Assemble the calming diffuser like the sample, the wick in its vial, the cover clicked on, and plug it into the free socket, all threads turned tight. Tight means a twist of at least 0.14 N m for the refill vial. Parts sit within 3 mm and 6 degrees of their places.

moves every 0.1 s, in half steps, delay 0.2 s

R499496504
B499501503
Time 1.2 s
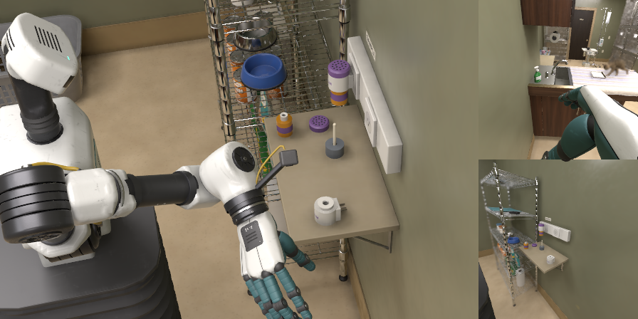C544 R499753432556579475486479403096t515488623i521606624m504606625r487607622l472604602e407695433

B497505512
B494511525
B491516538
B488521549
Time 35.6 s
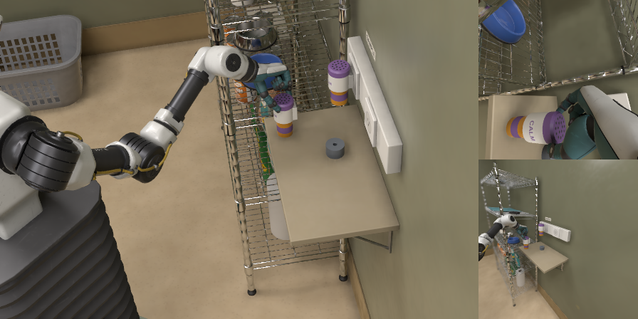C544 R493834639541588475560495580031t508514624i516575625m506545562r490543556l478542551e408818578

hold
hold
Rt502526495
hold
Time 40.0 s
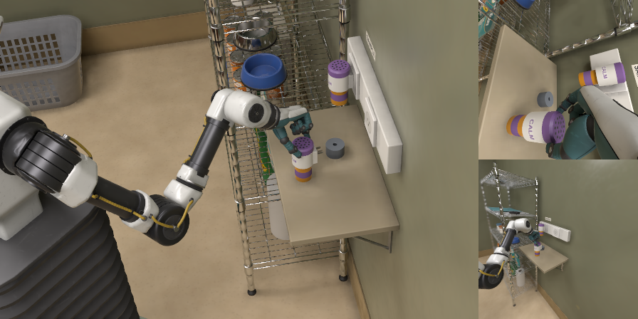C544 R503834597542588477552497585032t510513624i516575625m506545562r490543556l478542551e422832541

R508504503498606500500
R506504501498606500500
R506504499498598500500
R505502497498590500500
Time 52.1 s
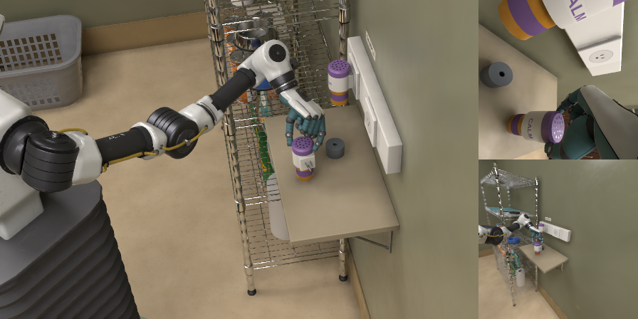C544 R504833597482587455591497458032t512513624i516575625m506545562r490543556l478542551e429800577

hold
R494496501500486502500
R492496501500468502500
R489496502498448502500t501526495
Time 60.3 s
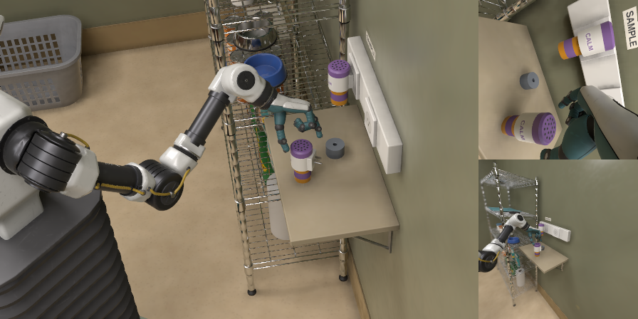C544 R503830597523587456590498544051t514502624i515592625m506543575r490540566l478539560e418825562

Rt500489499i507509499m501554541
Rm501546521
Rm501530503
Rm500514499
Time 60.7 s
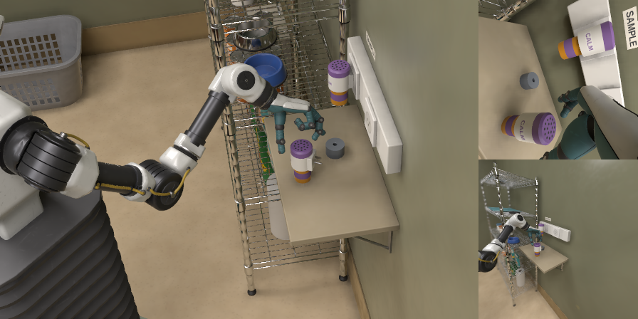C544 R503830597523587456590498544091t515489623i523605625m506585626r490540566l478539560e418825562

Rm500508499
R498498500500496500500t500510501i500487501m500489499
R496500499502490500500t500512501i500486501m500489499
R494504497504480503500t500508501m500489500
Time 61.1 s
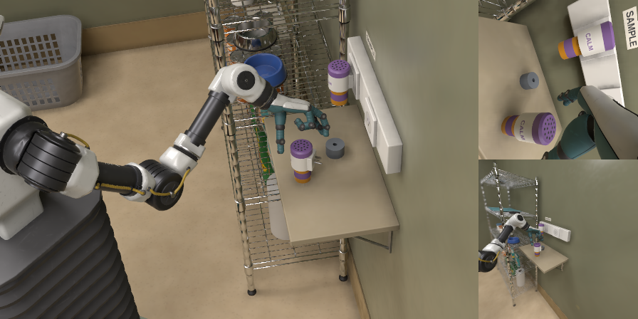C544 R503830597523587456590498544096t515488623i524605624m506606626r490540566l478539560e418825562

R495506495503470505500t500506500m500495500
R495508495505462505500t500505500
R493510495505460507500t500514501i499495501m500494500r500500498l500500498
R493512495505462507500t500501500i499500500m501500500r500500501l501500500
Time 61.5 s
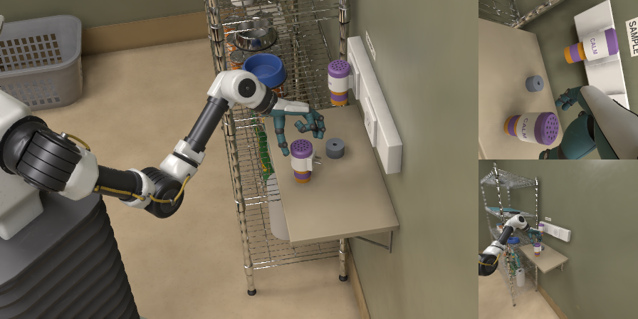C544 R503832597528588462582499557077t515500624i524592625m506592625r490540566l478539560e418827558

R494516497503462505500i500501500m500501500r500500501
R494522499504462503500l500500501
R494526497502462500500
R494526497500466500500t500505500i500496500m500495500
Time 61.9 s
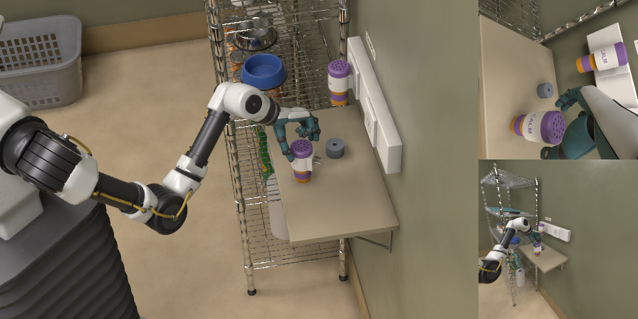C544 R503836596533590473564500577073t515503625i523591626m506591625r490540566l479539560e420831548

R494520497500474500500
R496512499502484500500i500496500m500495500
R496504499502492500500t500505500i500496500m500495500
Rt500504500i500496500m500495500
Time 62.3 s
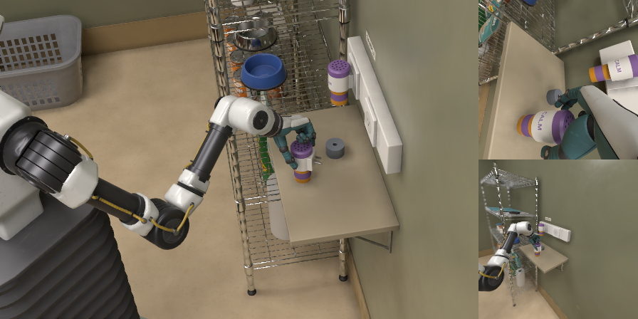C544 R502841596538590480546500589066t515507624i524588626m506587625r490540566l478539560e421833539

Rt500504500i500496500m500495500
R498496500t500504500i500496500m500495500
Rt500504500i500496500m500495500
Rt500504500i500495500m500495500
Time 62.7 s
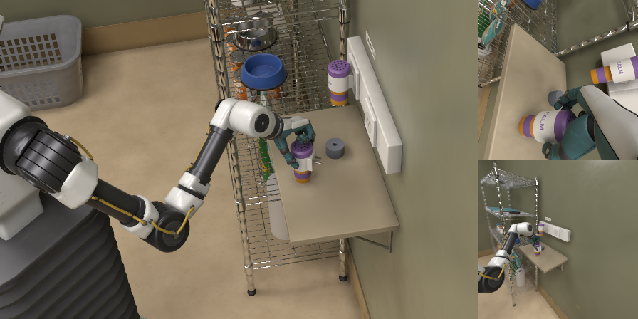C544 R502842596538591482544500590056t515511624i524583626m506581625r490540566l478539560e422833537

Rt500499500i500495500m500495500
Ri500495500m500501500
Ri500495500m500501500
Ri500495500
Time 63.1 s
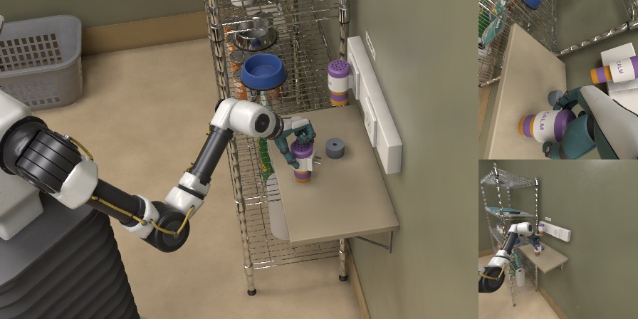C544 R502842596538591482544500590051t515512625i524578626m506577625r490540566l478539560e422833537

Rt501516498i499493499m500492498r500500499l501500499
Rt502534493i499486497m500484496r500500497l501500497
Rt504547485i498479494m499478493
R498502500i498478494r500500497
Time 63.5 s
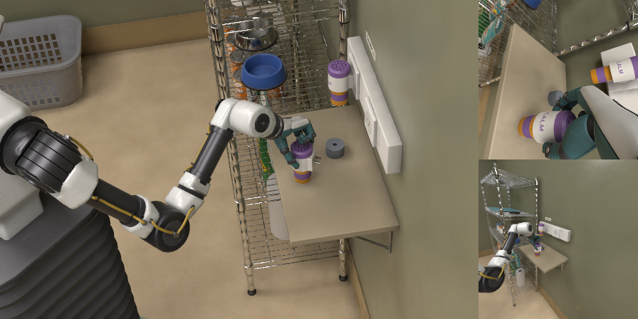C544 R502842596538591482544500590048t515512624i524575626m506576625r490540566l479539559e422833537

R498506502t504546484i497476493m499477492r500500497l501500497
R496512501
R498518500t505546484r500500497
R498522500r500500497l500500498
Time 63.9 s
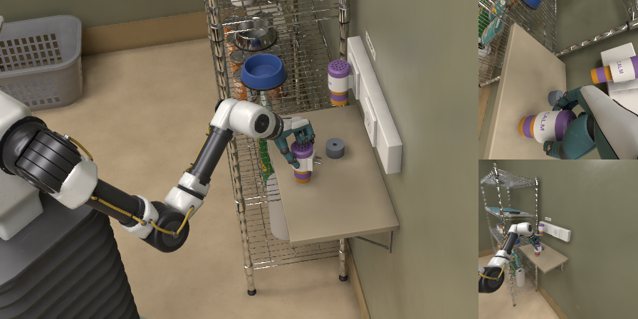C544 R502842596538591482544499590046t514514624i524574625m505575625r490540562l479539556e421833537

R500528500498502502500
R500532500498514502500
R502536500497528504500r499501498l500501498
R502540500499538504500
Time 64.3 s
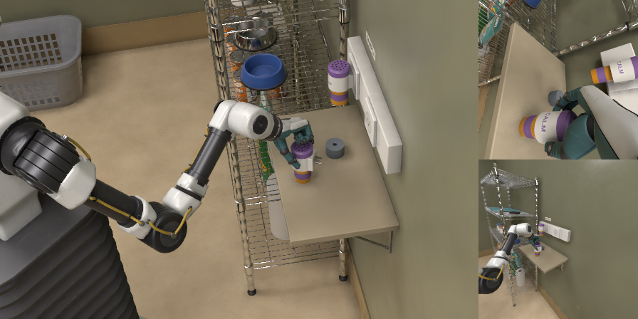C544 R502842596539590482545498589046t512514624i523574625m505575625r491540559l479539553e421833537

R502542500497542506500
R502542498497542506500
R502544498497540506500t511547484r500502499l500501499
R503544496497540506500
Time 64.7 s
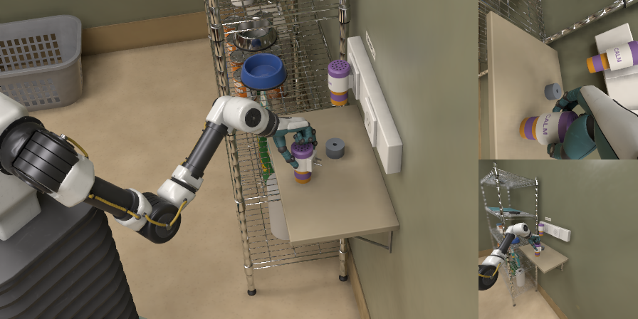C544 R502843597534590473566497575045t507514624i523572624m505575624r490540557l479540552e417833544

R503546496497542508500
R503546496497542508500
R501546494499542508500
R501548494499542508500
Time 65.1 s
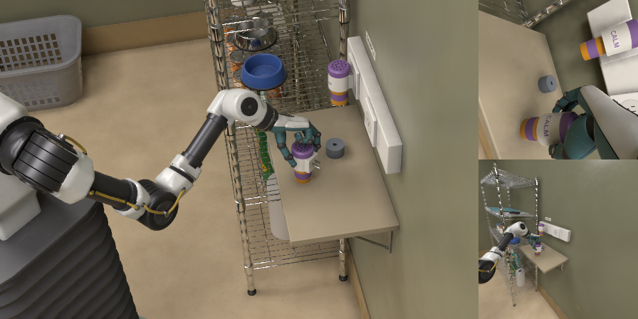C544 R503843597526590466584496554045t505513623i524571624m505574624r490542556l478541551e416831552

R501548494498542510500
R499548492498542510500
R497548491498542510500
R496548491499534508500
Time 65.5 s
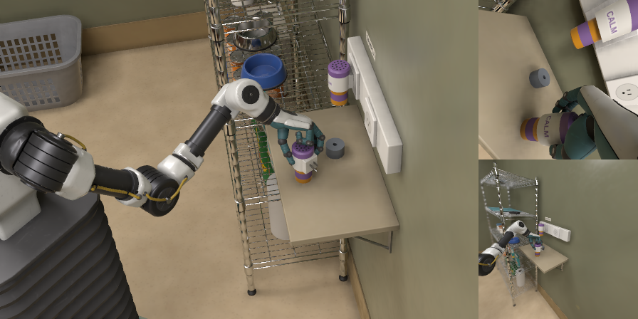C544 R504843597516590461595496530044t504513623i524571624m505574624r490542556l478541551e417827559

R494548491498524510500
R492548490498518510500
R491548492500516510500
R491548492500516510500
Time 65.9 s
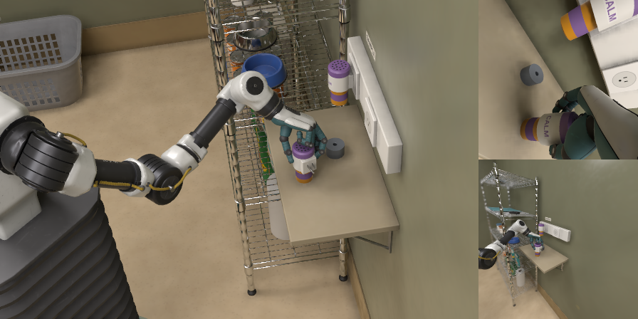C544 R504843597508590458599495510044t504514623i524571624m505574624r490542557l478541551e419823564

R491548492500516510500
R491548492500516510500
R491548492500516510500
R489548492500516510500
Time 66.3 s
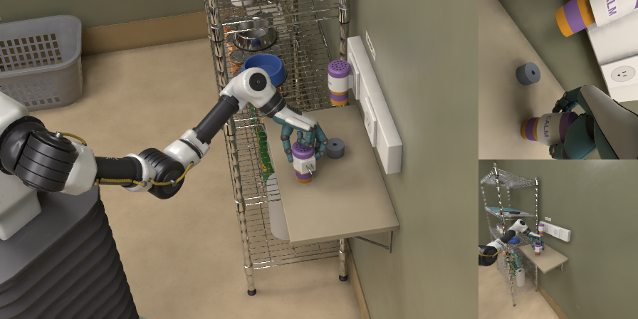C544 R504843597504591458600496501044t504514623i524571624m505574624r490542556l478541551e420820566

R489548492500516510500
R489548492501514508500
R502500500500500500500
R502500502
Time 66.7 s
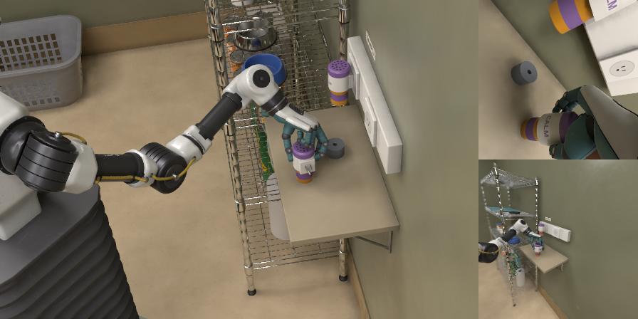C544 R505843597500591458600496491044t504514623i524571624m505575624r490542556l478541551e422818568

hold
Rt510547484r500501499
hold
Rt510546485
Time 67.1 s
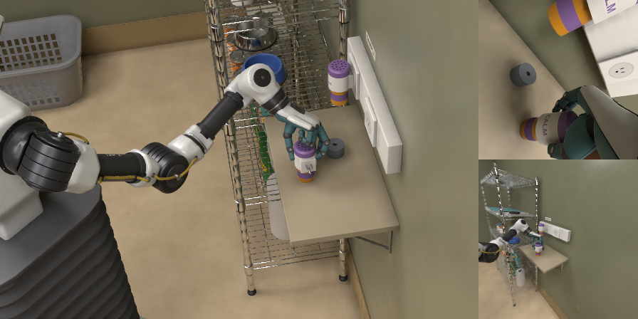C544 R506843597501591458600495493045t507513624i524572625m505575625r490542556l478541551e422818568

R496502499t509543487i498481495m501479493
R496496499t509540489i498482496m501480494
R496488499t508539490i498483496m500481494
R496480499t507538490
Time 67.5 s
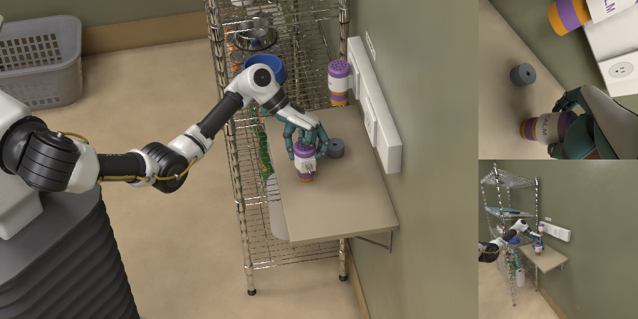C544 R505842597501591458600495493045t507514624i525572625m506575625r490543556l478541551e422818568

R496474499t505533493i497485497m499483495l500501500
R496474499t504526495i498488497m500487496
R496482499t504527495m500486496
Rt504530494i498486497m500485496
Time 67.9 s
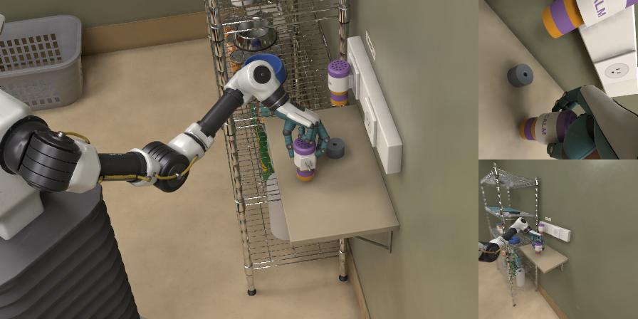C544 R505840597501591458600496493046t508513624i525573625m506575625r490543556l478542551e422817568

Rt505534493i497485497m500483495
Rt505536491i497484496m500482494
Rt505535492
R498496502500498500500t506542487i497480494m499479492
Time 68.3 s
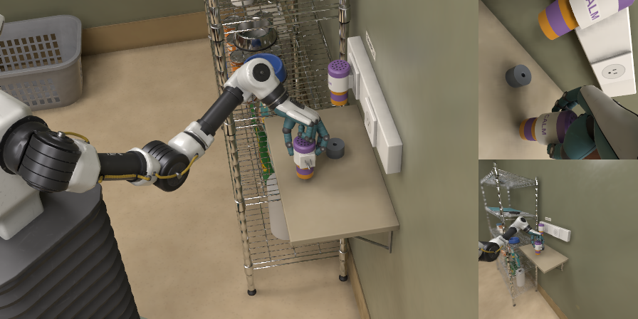C544 R505838597501591458600496493046t508513624i525573625m506575625r490543556l478542551e422817569

R496496501500490500500t507546485i497479493m499477491
R494496499500480500500
R492496499500470500500i497479494m500476491
R492496497500462500500
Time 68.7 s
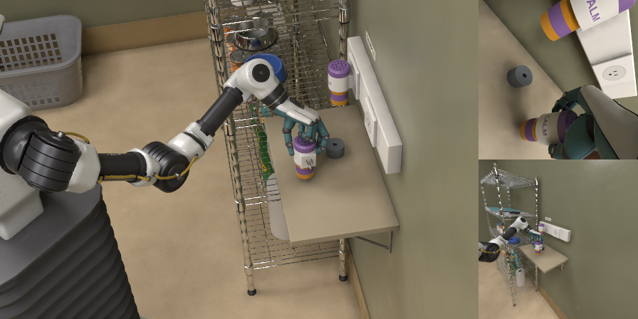C544 R505839597502591458600496497045t505514623i525572625m506575625r490543556l478542551e422817568

R490498498500458500500
R490498498502460500500
R490496498502460500500
R492496499502458498500t512546485
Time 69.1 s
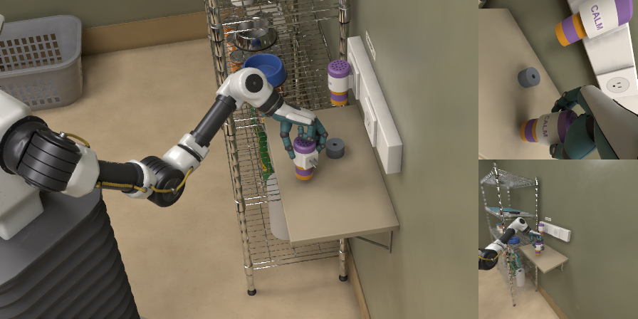C544 R505839597513591460597496522044t504514623i525571625m507575625r490543556l478542551e419824563

R492498497500458498500
R491498496500460500500
R492496497500460500500
R492496499502458500500
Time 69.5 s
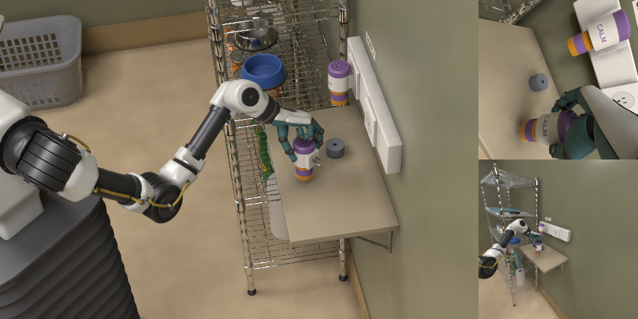C544 R504839597524591466587495549044t505514623i525572625m507575625r490543556l478542551e417829556

R492496499502458500500
R491496496500460500500
R492496497500460500500
R492498497502460500500
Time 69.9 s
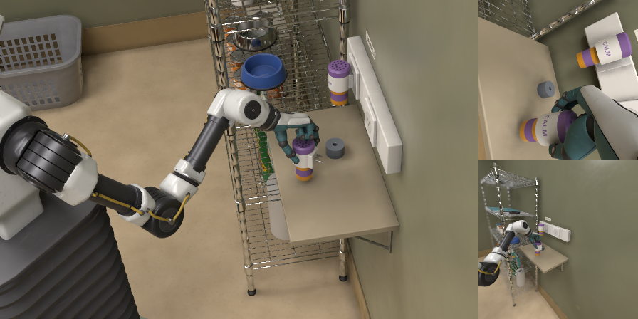C544 R503839597532591475570495572044t505514623i525572625m507575625r490543556l478542551e418832547

R492498497502458500500
R493498495502458500500t512546485
R492496497502458500500
R492496497502460500500
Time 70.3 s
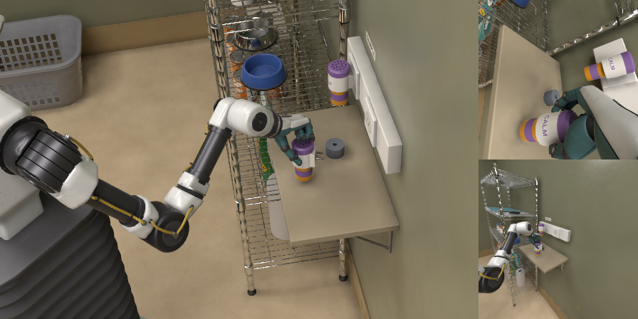C544 R502840596538591485547495588044t505514623i525572625m507575625r490543556l478542551e421833537

R492496497500460500500
R494496497500460500500
R494496497502460500500
R495498495502460500500
